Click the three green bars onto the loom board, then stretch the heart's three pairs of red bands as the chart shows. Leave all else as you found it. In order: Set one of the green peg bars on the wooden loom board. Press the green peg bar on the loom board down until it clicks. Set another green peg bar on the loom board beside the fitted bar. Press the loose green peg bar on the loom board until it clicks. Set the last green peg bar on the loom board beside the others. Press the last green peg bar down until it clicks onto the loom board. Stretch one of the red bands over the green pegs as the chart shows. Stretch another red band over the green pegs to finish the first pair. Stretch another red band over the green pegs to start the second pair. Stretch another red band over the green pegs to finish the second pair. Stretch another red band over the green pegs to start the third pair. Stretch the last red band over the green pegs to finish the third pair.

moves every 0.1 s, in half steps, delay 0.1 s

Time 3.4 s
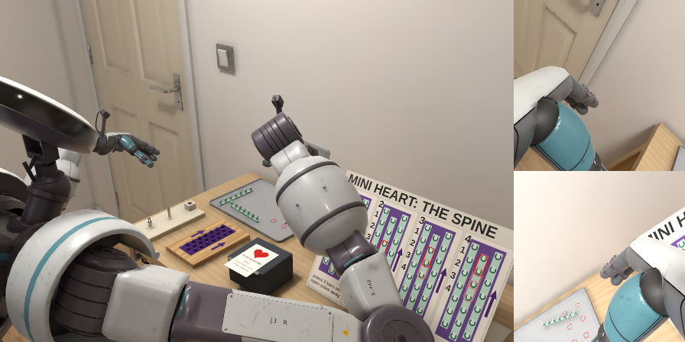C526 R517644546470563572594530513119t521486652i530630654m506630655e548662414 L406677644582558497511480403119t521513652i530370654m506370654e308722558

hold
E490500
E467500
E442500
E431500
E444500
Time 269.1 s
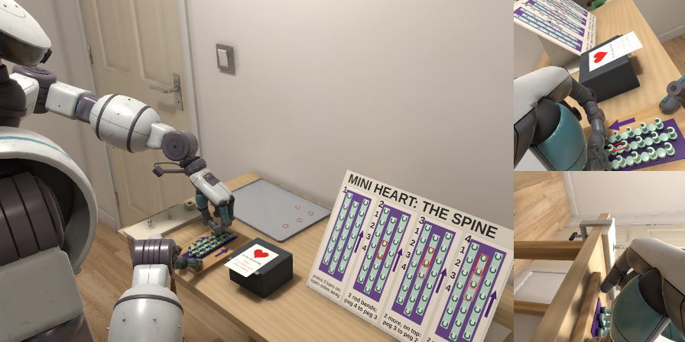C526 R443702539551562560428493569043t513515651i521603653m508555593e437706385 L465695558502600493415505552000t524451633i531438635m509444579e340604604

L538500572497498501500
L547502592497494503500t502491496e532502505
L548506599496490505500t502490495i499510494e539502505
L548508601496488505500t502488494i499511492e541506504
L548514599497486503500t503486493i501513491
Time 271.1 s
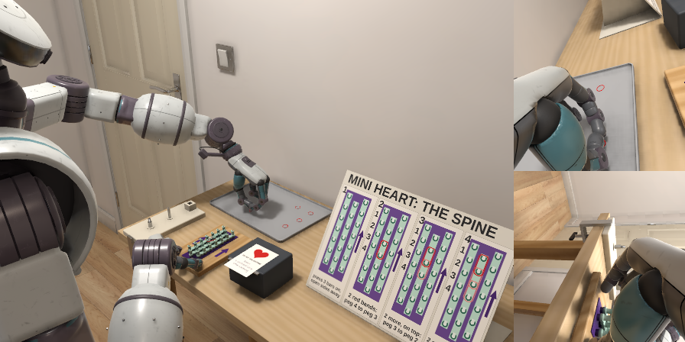C526 R443702539551562560428493569043t513515651i521603653m508555593e437707385 L487704601498599489409503541000t523450633i531438635m509444578e362612604

Ri505495501 Lt502493497
Lt501495498i498506496
Rt510502500 Lt501496498i498505497
Lt502497498i499504497
Lt503498499i501504498m500500502
Li501503498m500501503
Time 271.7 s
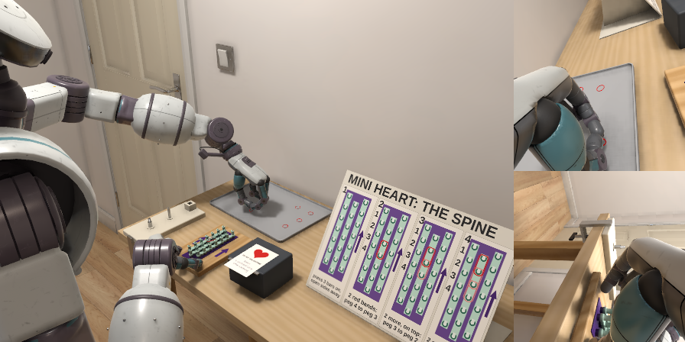C526 R443702539551562560428493569043t513515651i521603653m508555593e437707385 L487704601498599489409503541000t522451633i528437635m509444579e362612604

Lm500501504
Lm500501504
hold
Rt511502501 Lm500500502
L499508504501500503500
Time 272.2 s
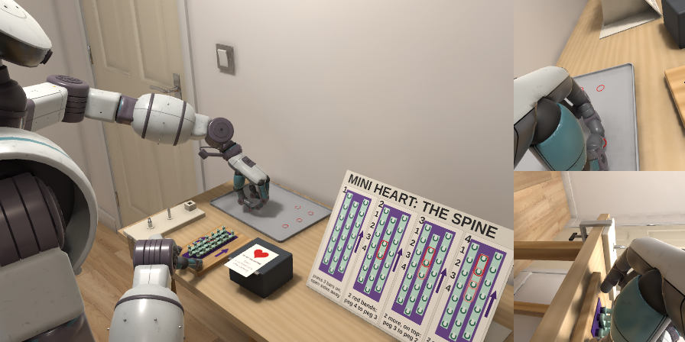C526 R443702539551562560428493569043t513515651i521603653m508555593e438707385 L487704601498599489409503541000t522451633i529437635m509446584e362612604

Ri506495501 L497512503502498505500
L499514502
Rt511503502 L504514499
L504512501t502500500i500499499m500500502
Lt502505500i499492499m500500505
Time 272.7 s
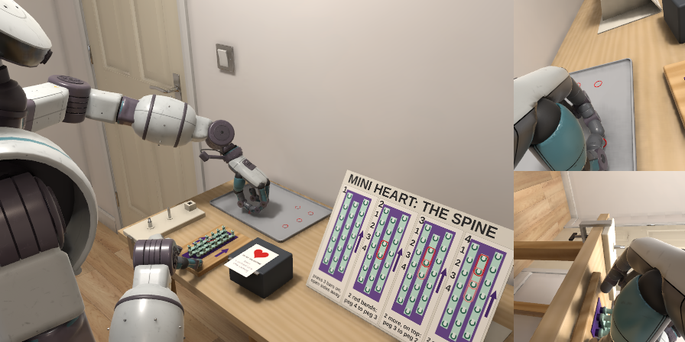C526 R443702539551562560428493569043t513515651i521603653m508555593e438707385 L487706601496599490408500540000t522451633i529437635m509445585e363612604

L501504503t502509501i498487500m500500507
Li498488500m500500506
Lt500505500
hold
Ri505495500
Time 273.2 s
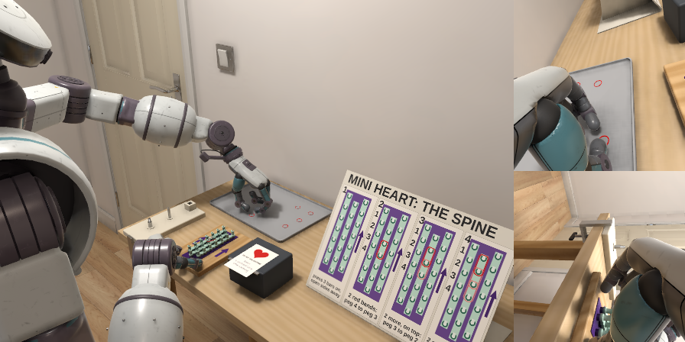C526 R443702538551562560428493569043t513516652i521603653m508555593e437707385 L487706601496599490408500540005t524460633i527423635m509446593e363612604

hold
Rt511502500
Rt512501500
L503498503
L503494503
L501496503
